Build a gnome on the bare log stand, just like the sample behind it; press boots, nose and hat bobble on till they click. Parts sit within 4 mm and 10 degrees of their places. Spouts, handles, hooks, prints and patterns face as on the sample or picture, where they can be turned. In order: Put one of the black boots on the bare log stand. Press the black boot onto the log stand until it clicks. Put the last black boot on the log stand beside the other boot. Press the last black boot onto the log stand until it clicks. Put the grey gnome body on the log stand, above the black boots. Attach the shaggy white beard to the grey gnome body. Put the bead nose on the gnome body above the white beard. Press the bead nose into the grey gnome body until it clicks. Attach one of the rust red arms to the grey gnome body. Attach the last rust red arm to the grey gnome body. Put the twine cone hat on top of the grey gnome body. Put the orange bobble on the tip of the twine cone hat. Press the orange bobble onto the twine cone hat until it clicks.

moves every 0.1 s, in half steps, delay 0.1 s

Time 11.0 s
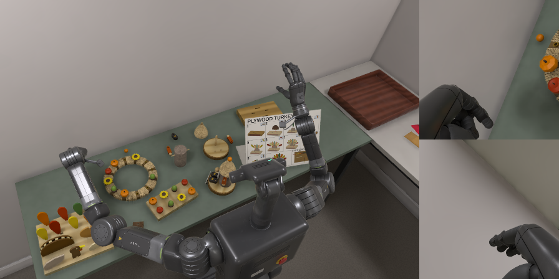C549 R593718531454501589504400503096t515488623i521606624m504606625r487607622l472604602e651806461 L383804470474597500501500400020t515478624i515429626m506457574r490460566l478461560e434780385

R510548515432484531500
R510548515431484530500e509482508
R510552515432486529500e512478508
R510556515431486527500
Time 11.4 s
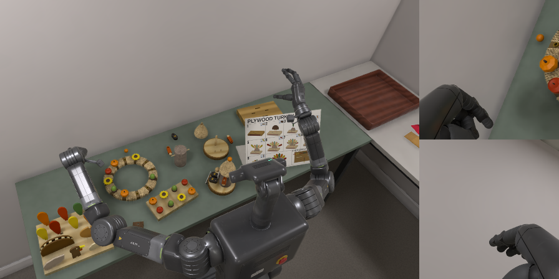C549 R595728534442527577522414547096t515488623i521606624m504606625r487607622l472604602e650805462 L383804470474597500501500400020t515478624i515429626m506457574r490460566l478461560e434780385

R510560515430486526500
R510562515429486521500
R509568513429486518500
R509570513431486517500
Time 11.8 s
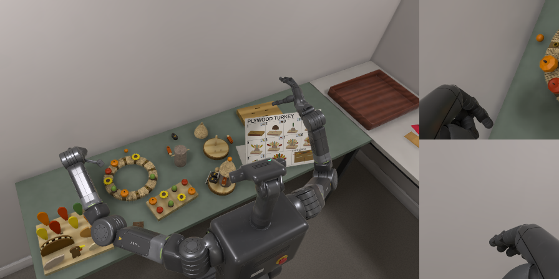C549 R596741536429546553528449582096t515488623i521606624m504606625r487607622l472604602e653801463 L383804470474597500501500400020t515478624i515429626m506457574r490460566l478461560e434781385

R506570513434488515500
R505566512442488510500
R502556509454490505500
R502542506470494502500
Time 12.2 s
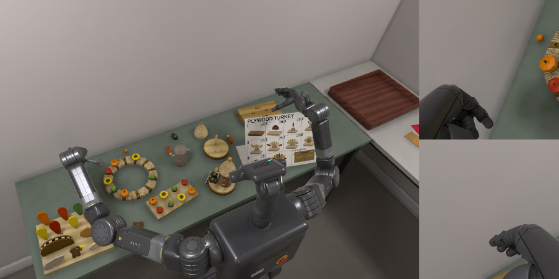C549 R596757538420556523523493597096t515488623i521606624m504606625r487607622l472604602e654797465 L383804470474597500501500400020t515478624i515429626m506457574r490460566l478461560e434781385

R501528504484498500500
R501512502494498500500
hold
hold
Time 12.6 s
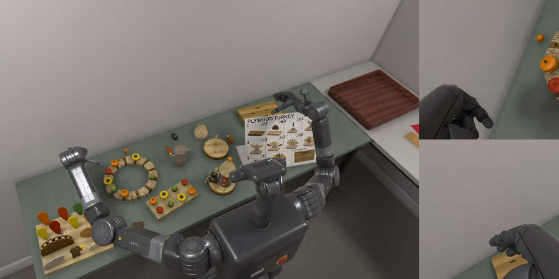C549 R597761538420557517521500598096t515488623i521606624m504606625r487607622l472604602e654797465 L383804470474597500501500400020t515478624i515429626m506457574r490460566l478461560e434781385

hold
R500498497
hold
L502498499
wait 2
L500502494i500501500
L501510492
L500530484
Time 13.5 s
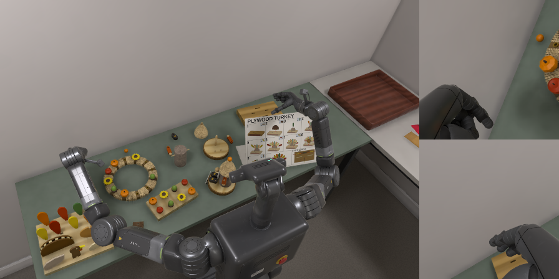C549 R597761538420557517521500598096t515488623i521606624m504606625r487607622l472604602e654797465 L383804470474597500501500400020t515478624i515429626m506457574r490460566l478461560e434781385

L502552480
L502574475
L501586470
L501584473
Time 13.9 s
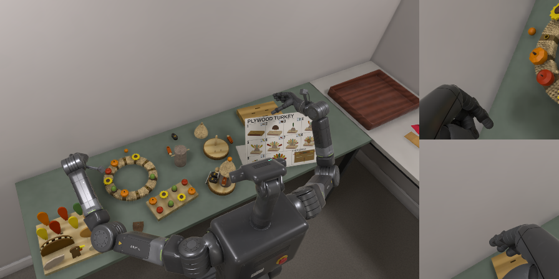C549 R597761538420557517521500598096t515488623i521606624m504606625r487607622l472604602e654797465 L383813467474597500501500400019t515478624i515429626m506457574r490460566l478461560e434786381

L502572477500502500500
L501550486
L501532492
L502516496
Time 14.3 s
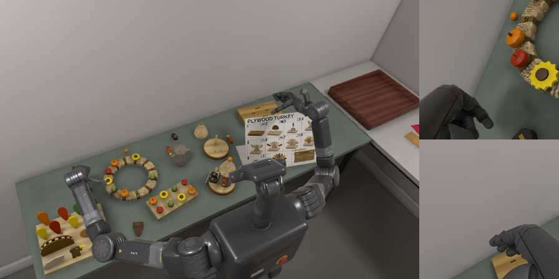C549 R596761538420557517521500598096t515488623i521606624m504606625r487607622l472604602e654797465 L383828463474597500500500400019t515478624i515429626m506457574r490460566l478461560e435794375

hold
hold
hold
L499504498
L497512497
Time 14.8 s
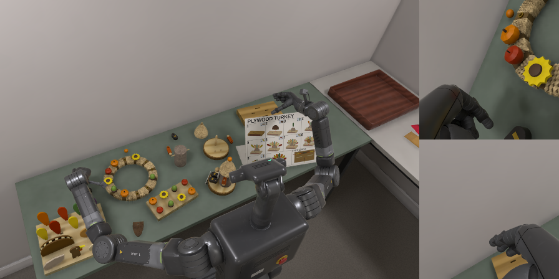C549 R597761538420557517521500598096t515488623i521606624m504606625r487607622l472604602e654797465 L383830463474597500500500400019t515478624i515429626m506457574r490460566l478461560e435794375

L497524497
L497532497
L499536498e504508499
L499532498e503506497
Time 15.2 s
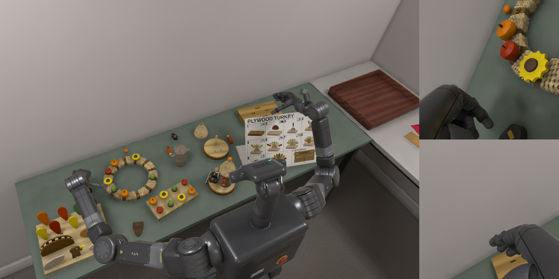C549 R597761538420557517521500598096t515488623i521606624m504606625r487607622l472604602e654797465 L383835462474597500500500400019t515478624i515429626m506457574r490460566l478461560e436796375

L500522497
L500514497
hold
hold
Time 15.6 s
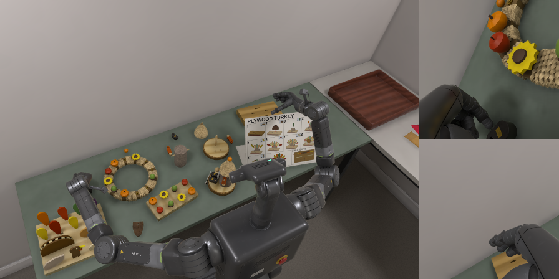C549 R596761538420557517521500598096t515488623i521606624m504606625r487607622l472604602e654797465 L383840462474597500500500400019t515478624i515429626m506457574r490460566l478461560e436797375

hold
Lt500495500i500506500
hold
Li500506500
Lt500496500i500506500
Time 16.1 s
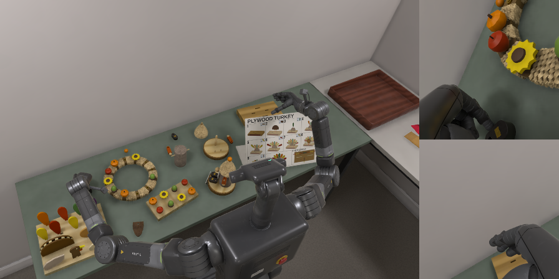C549 R597761538420557517521500598096t515488623i521606624m504606625r487607622l472604602e654797465 L383840462474597500500500400014t515474624i515433626m506457574r490460566l478461560e436797375

Lt500496500i500506500
Lt500496500i501507500
Lt500499500i500503499
Lt501492498i502510497m500500499r500500499l501500499
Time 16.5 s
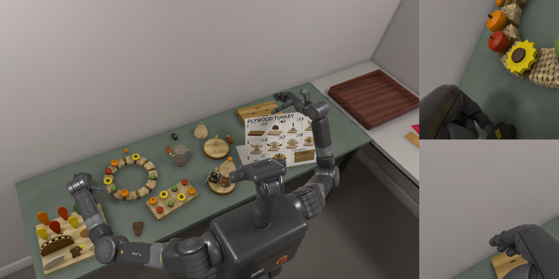C549 R597761538420557517521500598096t515488623i521606624m504606625r487607622l472604602e654797465 L383840462474597500500500400008t515471625i515439626m506457574r490460566l478461560e436797375

Lt502484495i503516494m500500497r500500497l501500497
Lt502479493i503519492
Li503519492m500500497r500500497l501500497
Lt502480493i503520492m500500497r500500497l501500498
